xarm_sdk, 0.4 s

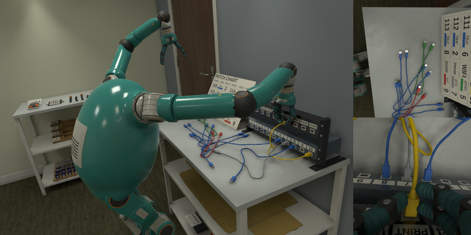R 583 -450 960, 10 7 -99, 3 100 8, 7, tips 0 -12 145, 12 12 146, -12 11 147. L 457 206 1234, 17 5 -98, 95 -27 15, 126, tips 0 75 145, 12 -74 147, -12 -74 147. Base. Camera -347 -1053 1413, 49 80 -35, 82 -56 -11
right.set_servo_cartesian([582.8, -450.0, 960.1, 175.6, 5.9, 177.9])
right.set_gripper_position(46)
right.move_thumb(0.0, -12.4, 145.3)
right.move_index(11.5, 11.7, 146.3)
right.move_middle(-11.5, 11.5, 146.7)
left.set_servo_cartesian([456.9, 206.0, 1234.2, 171.1, -5.6, 74.7])
left.set_gripper_position(850)
left.move_thumb(0.0, 75.1, 145.4)
left.move_index(11.5, -74.0, 146.6)
left.move_middle(-11.5, -74.0, 146.6)
base.move(0.0, 0.0, 0.0)

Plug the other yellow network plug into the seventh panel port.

right.set_servo_cartesian([592.0, -452.2, 959.8, 175.6, 5.9, 177.9])
right.set_gripper_position(0)
right.move_thumb(0.0, 19.6, 124.3)
right.move_index(11.5, -13.7, 132.6)
right.move_middle(-11.5, -14.9, 132.0)
left.set_servo_cartesian([456.8, 206.1, 1234.2, 171.1, -5.6, 74.7])
